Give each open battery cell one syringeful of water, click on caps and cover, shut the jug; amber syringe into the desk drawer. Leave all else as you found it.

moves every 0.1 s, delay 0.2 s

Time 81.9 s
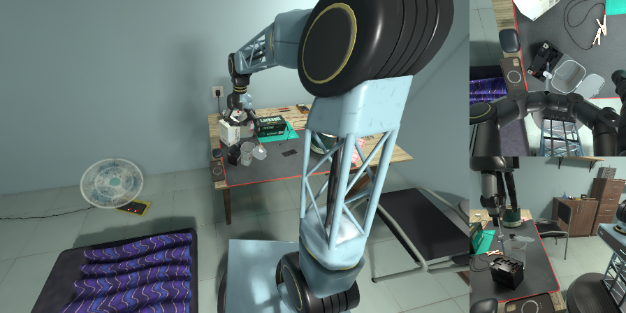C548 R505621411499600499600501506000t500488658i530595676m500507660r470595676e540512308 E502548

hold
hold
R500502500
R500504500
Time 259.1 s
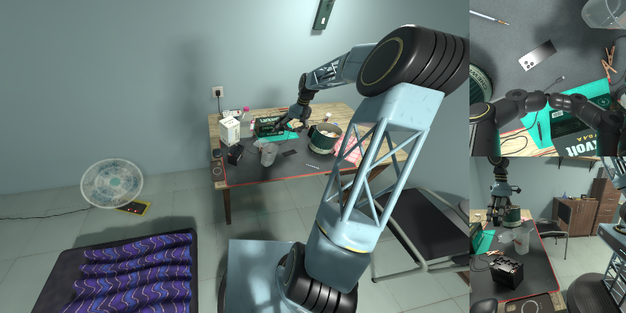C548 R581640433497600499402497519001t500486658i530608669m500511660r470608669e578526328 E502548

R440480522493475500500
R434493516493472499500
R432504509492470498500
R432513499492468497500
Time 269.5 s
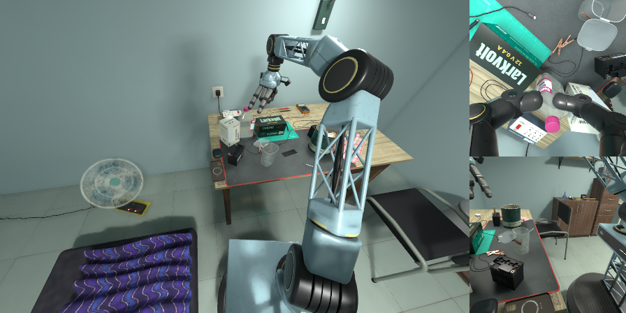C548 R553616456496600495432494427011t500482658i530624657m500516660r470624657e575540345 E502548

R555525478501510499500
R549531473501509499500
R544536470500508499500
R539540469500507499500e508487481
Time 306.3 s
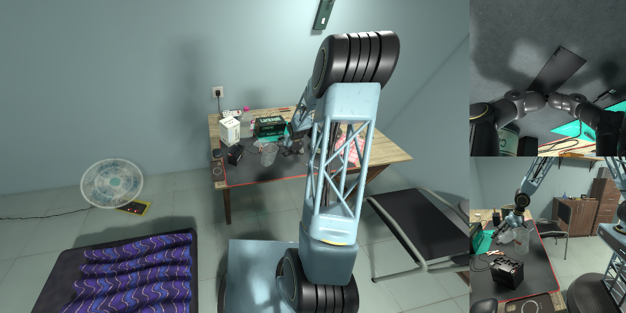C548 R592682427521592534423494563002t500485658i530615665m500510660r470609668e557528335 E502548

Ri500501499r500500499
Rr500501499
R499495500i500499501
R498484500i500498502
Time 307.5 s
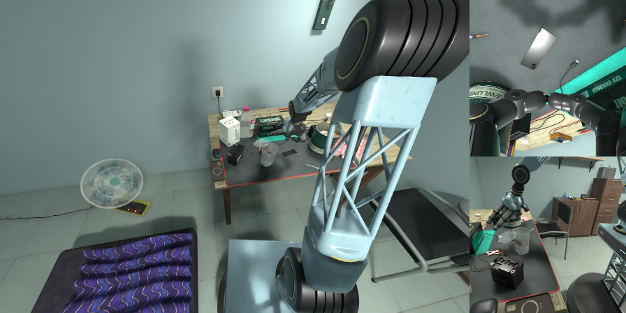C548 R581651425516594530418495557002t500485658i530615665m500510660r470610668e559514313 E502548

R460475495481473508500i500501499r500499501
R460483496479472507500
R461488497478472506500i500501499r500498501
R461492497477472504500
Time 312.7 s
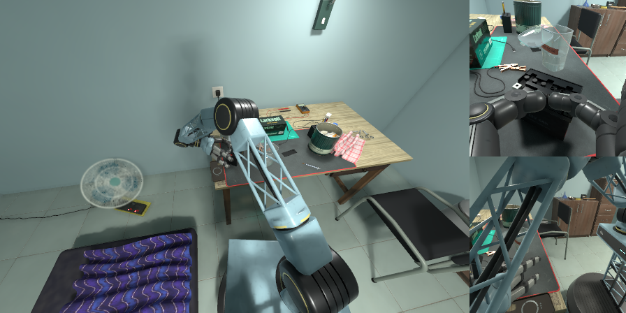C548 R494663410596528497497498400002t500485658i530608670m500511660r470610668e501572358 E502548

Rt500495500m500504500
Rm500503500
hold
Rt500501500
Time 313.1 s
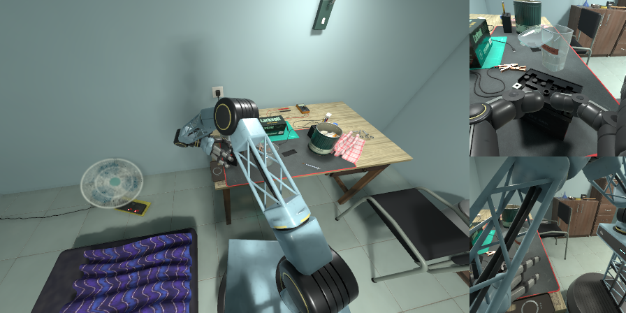C548 R494663410596528497497498400010t500481658i530610669m500514660r470610668e501572358 E502548

R500497500500500501500t500501500
R500490500500500505500e502485493
R501485500500501510500i500506496m500501500r500504497e507472487
R501485499500501519500i500507495r500509493e511458479
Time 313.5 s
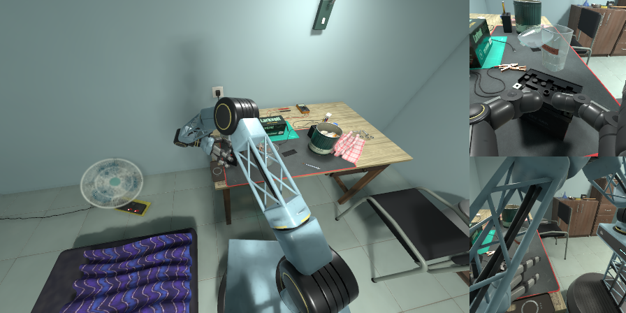C548 R494661410595530496497498400010t500481658i530610669m500515660r470610668e502570357 E502548

R502490500500501527500i500510492r500511492e525450478
R502491500501501533500r500509493
R503493500501501537500i500505495r500506495
R503495500500501538500i500505496
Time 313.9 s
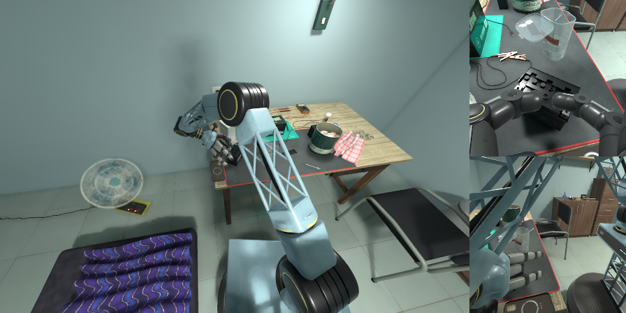C548 R494658410581559496496498400011t500481658i530619662m500516660r470621660e511552350 E502548

R503496500500501537500i500505496r500502498e552455473
R503498500500502537500e540457465
R503498500501502536500e536461465
R504498500501501533500
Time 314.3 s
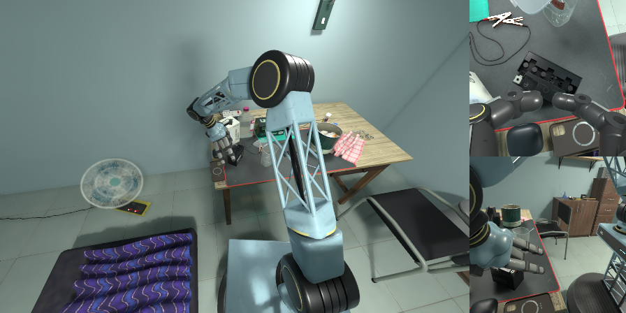C548 R494657410543590496496497400011t500481658i530623658m500516660r470624657e530534339 E502548

R504501501500501528500r500501500
R503503501500500521500
R502503501500500514500
R501502500500500508500
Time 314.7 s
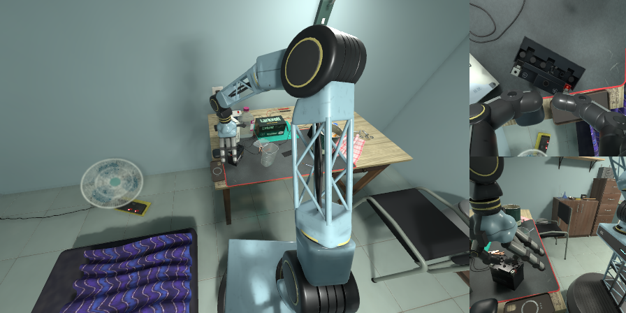C548 R494658410507600497496497400011t500481658i530624657m500516660r470625656e545526332 E502548

R500501500
hold
hold
R501500500500500501500
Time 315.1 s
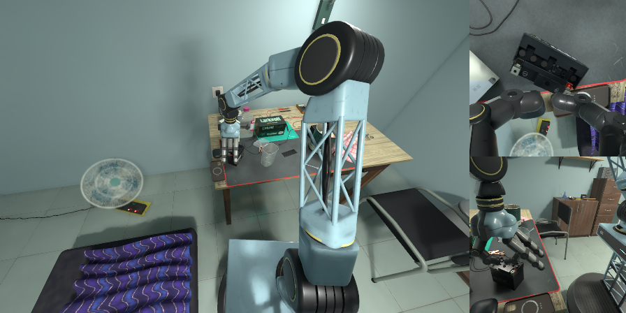C548 R494658410500600497496497400011t500481658i530624657m500516660r470625657e549526332 E502548

R503498500500500505500
R505497500500501510500
R508498500499501515500
R509500499499501518500
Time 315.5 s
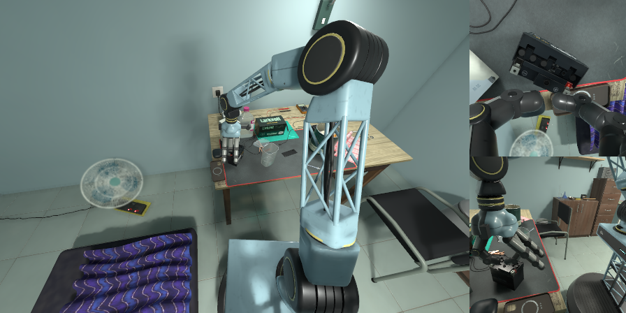C548 R495657410494600497496497400011t500481658i530624657m500516660r470625657e553525331 E502548

R510502500499500519500e540503499
R510502500500500518500e540506500
R507503500500500514500e538509503
R506503500500501511500e534510504
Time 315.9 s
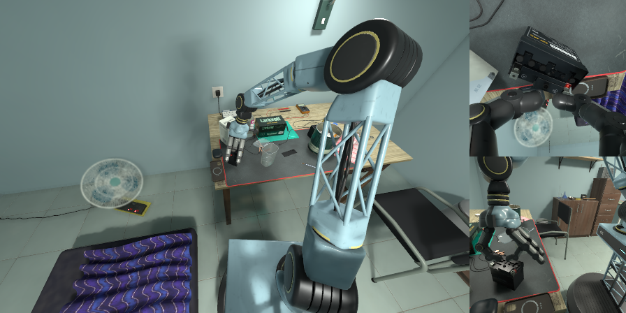C548 R498658410470595496497495400011t500481658i530624657m500516660r470625657e567526331 E502548

R503502500e522508504
Re510504502
hold
hold
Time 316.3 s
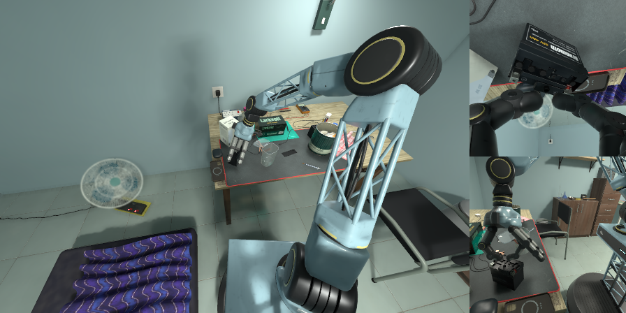C548 R499658410461592497496495400011t500481658i530624657m500516660r470625657e577529332 E502548

hold
R499505500
R499509500e506507507
R499511500e509510509
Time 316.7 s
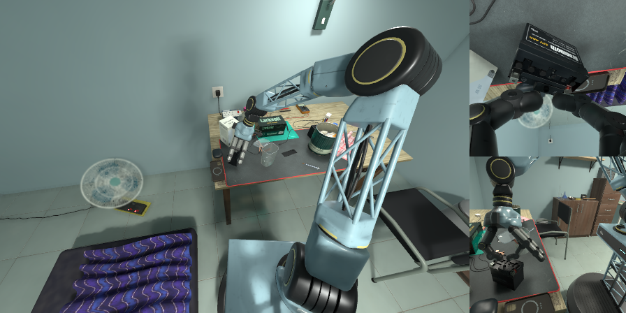C548 R499659411461592497496495400011t500481658i530624657m500516660r470625657e577529332 E502548

R501509501
R500506500
hold
R500500500
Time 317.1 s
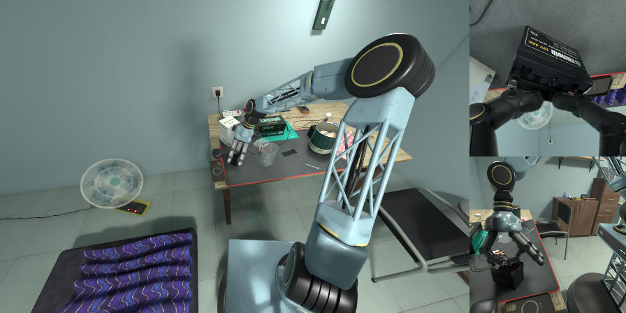C548 R499663411461592497496495400011t500481658i530624657m500516660r470625657e579532335 E502548

hold
hold
Rt500503500m500496500
Rt500505500m500495500
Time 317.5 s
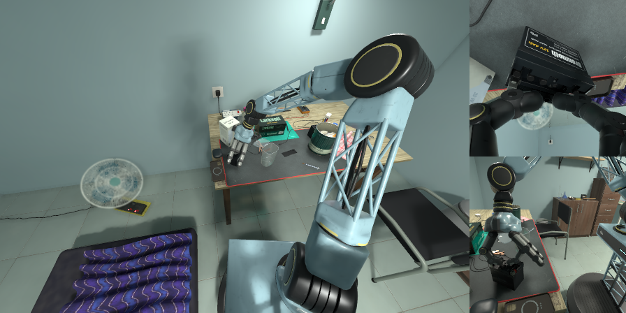C548 R499663411461592497496495400011t500482657i530624657m500516660r470625657e579532335 E502548

Rm500495500
Rt500504501m500495500
Rt500504501m500495500
Rt500499500m500498499
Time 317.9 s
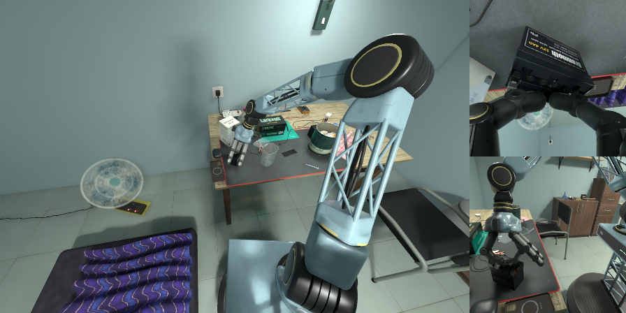C548 R499663411461592497496495400002t500486658i530624657m500511661r470625657e579532335 E502548

Rt500500498i500497503m500496496r500497503
Ri500494505r500494505
R500500500t500503499i500493506m500495498r500493506
R500498500i500494505m500496499r500494505e507503501
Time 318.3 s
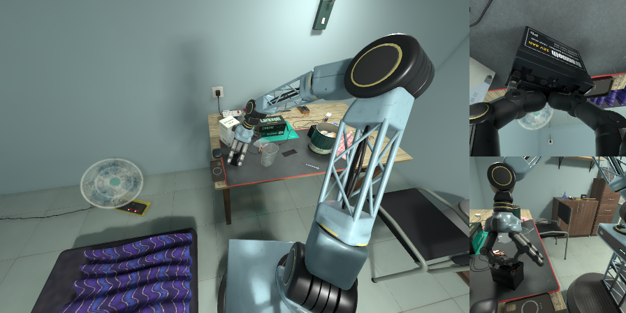C548 R499663411461592497496495400002t500485658i530622660m500510660r470622659e579532335 E502548

R500497500i500494504r500494505e510504501
R501496500e509504501
Rt500503498i500497502r500498501
R500498500i500495503
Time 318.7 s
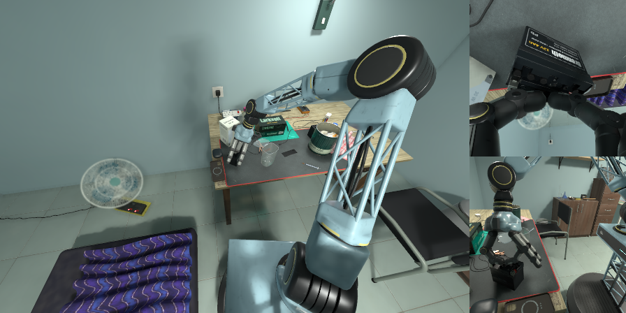C548 R499661411461592497496495400001t500486659i530614666m500510661r470615665e582533335 E502548

hold
hold
hold
R499497500500499495500
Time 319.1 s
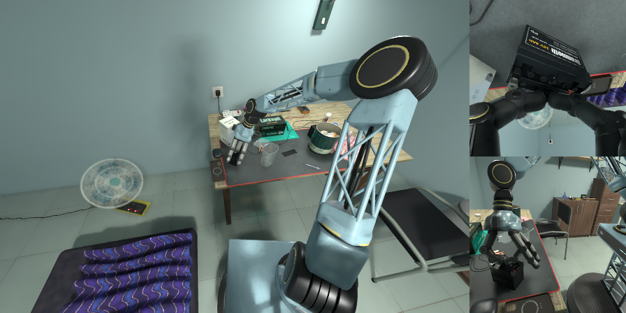C548 R499661411461592497496495400001t500486658i530609668m500510661r470609669e582533335 E502548

R499493500499499489500
R497491500499499481500e461488498
R497492500500499475500e459494504
R496494500500499470500e459502512
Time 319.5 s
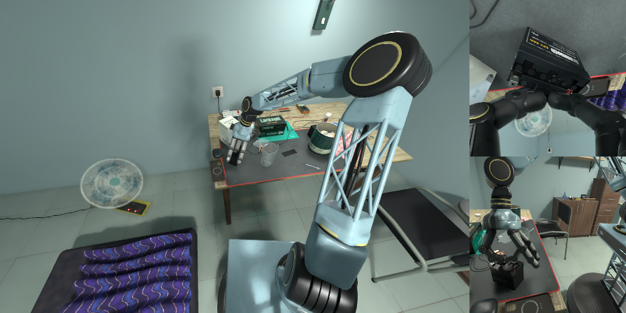C548 R499659411474596495496494400001t500486658i530609669m500510661r470609670e574530334 E502548

R496495500500499467500e458511519
R496497501500499468500e454514520
R496499501500499471500
R497499500500499472500
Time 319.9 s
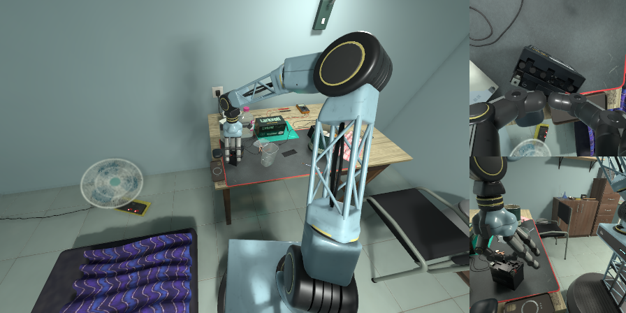C548 R499657410514599495496495400001t500486658i530609669m500510661r470609670e558533340 E502548

R497500499500499471500
R497500500500499470500
R496501500500499468500
R497503500500499466500
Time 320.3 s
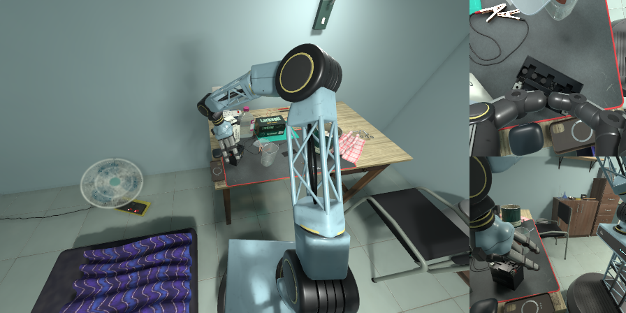C548 R498657411550587494496496400001t500486658i530609669m500510661r470609670e538539347 E502548

R496504499500498466500
R497505499500498466500
R498505499500498469500e445540509
R498506499500499473500
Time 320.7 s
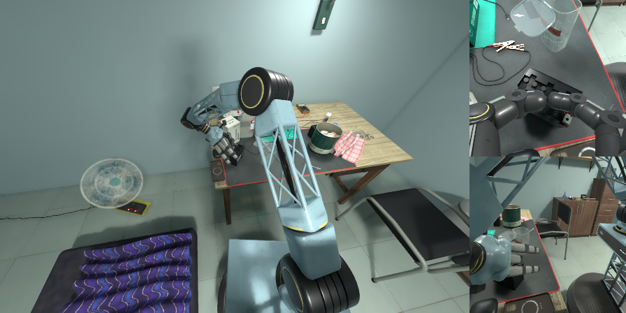C548 R498657411582557495496497400001t500486658i530609669m500510661r470609670e516554353 E502548

R499505499501499480500
R500507500501499486500e483526508
R500505500500499492500e494517507
R500503500500500496500
